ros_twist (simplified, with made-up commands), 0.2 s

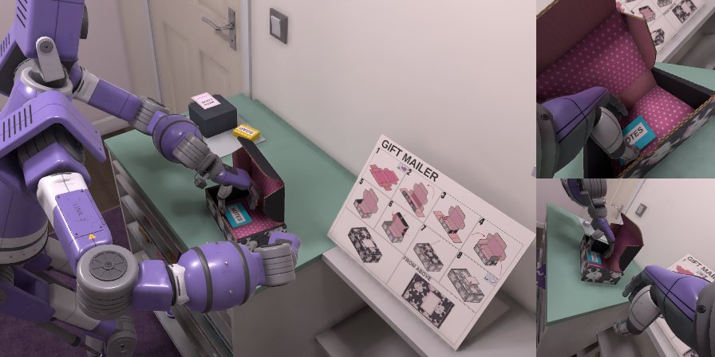R 464 -383 908, 11 17 -98, 52 83 20, 46, tips 15 16 124, 21 78 125, 4 77 126, -13 77 122. L 463 -102 847, 0 0 -100, -100 7 0, 61, tips 15 -9 124, 21 -85 125, 4 -84 125, -12 -85 121. Base. Camera 152 -1115 1817, 28 72 -64, 93 -36 1

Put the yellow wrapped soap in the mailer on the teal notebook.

right_twist: {linear: {x: 0.000, y: 0.000, z: 0.000}, angular: {x: 0.00, y: 0.00, z: 0.00}}
right_gripper: {position: 0.046}
right_thumb: {thumb_x: 0.000, thumb_y: 0.000, thumb_z: 0.000}
right_index: {index_x: 0.000, index_y: 0.000, index_z: 0.000}
right_middle: {middle_x: 0.000, middle_y: 0.000, middle_z: 0.000}
right_ring: {ring_x: 0.000, ring_y: 0.000, ring_z: 0.000}
left_twist: {linear: {x: -0.028, y: 0.017, z: 0.116}, angular: {x: 0.01, y: 0.03, z: -0.04}}
left_gripper: {position: 0.061}
left_thumb: {thumb_x: 0.000, thumb_y: 0.000, thumb_z: 0.000}
left_index: {index_x: 0.000, index_y: 0.000, index_z: 0.000}
left_middle: {middle_x: 0.000, middle_y: 0.000, middle_z: 0.000}
left_ring: {ring_x: 0.000, ring_y: 0.000, ring_z: 0.000}
cmd_vel: {linear: {x: 0.000, y: 0.000}, angular: {z: 0.00}}
